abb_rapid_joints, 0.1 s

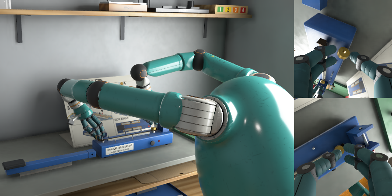R joints 118 42 -88 90 103 -100 -156, 475 -100 108, -10 -32 -94, -67 -68 30, 3, tips 0 -11 146, 12 9 147, -12 10 146. L joints 109 39 -93 39 -44 93 16, 592 123 73, -33 -38 -86, 94 -14 -30, 23, tips 0 21 146, 12 -19 147, -12 -19 147. Torso joints 433. Base. Camera -426 1056 578, 61 -75 -24, -77 -64 2
T_ROB_R: MoveAbsJ [118.2,42.3,-87.6,90.3,103.4,-100.3,-155.5], vmax, fine, tool0;
T_ROB_R: g_MoveTo 3.0;
T_ROB_R: Set_thumb [0.0,-10.7,145.6];
T_ROB_R: Set_index [11.5,9.2,146.5];
T_ROB_R: Set_middle [-11.5,9.6,146.4];
T_ROB_L: MoveAbsJ [108.6,39.1,-93.1,39.2,-43.9,92.7,15.7], vmax, fine, tool0;
T_ROB_L: g_MoveTo 23.1;
T_ROB_L: Set_thumb [0.0,20.8,146.0];
T_ROB_L: Set_index [11.5,-19.5,146.8];
T_ROB_L: Set_middle [-11.5,-19.4,146.6];
Set_torso [433.4];
Set_base [0.0,0.0,0.0];

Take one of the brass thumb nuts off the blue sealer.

T_ROB_R: g_MoveTo 2.9;
T_ROB_R: Set_thumb [0.0,-11.0,145.8];
T_ROB_R: Set_index [11.5,8.6,146.7];
T_ROB_R: Set_middle [-11.5,9.5,146.4];
T_ROB_L: g_MoveTo 13.4;
T_ROB_L: Set_thumb [0.0,14.8,146.0];
T_ROB_L: Set_index [11.5,-14.5,146.8];
T_ROB_L: Set_middle [-11.5,-14.4,146.6];
Set_base [-0.1,0.1,0.0];
